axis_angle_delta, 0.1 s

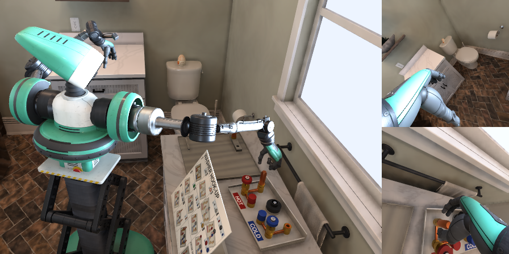R 228 -777 958, 1 28 -96, -2 -96 -28, 38, tips 15 20 124, 23 74 125, 7 73 125, -10 40 66, -22 39 59. L 489 82 1238, 0 0 -100, -100 0 0, 96, tips 15 12 123, 21 -106 124, 4 -106 125, -13 -107 122, -28 -104 102. Base. Camera -918 -646 1884, 81 16 -56, 22 -97 4

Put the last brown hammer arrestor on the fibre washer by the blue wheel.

right position: 4.8 1.9 1.6; rotation: -0.38 -0.11 0.92 5.2; thumb: 0.0 0.0 0.0; index: 0.0 0.0 0.0; middle: 0.0 0.0 0.0; ring: 0.0 0.0 0.0; little: 0.0 0.0 0.0
left position: 0.1 0.0 -0.1
base: 0.0 0.0 0.0
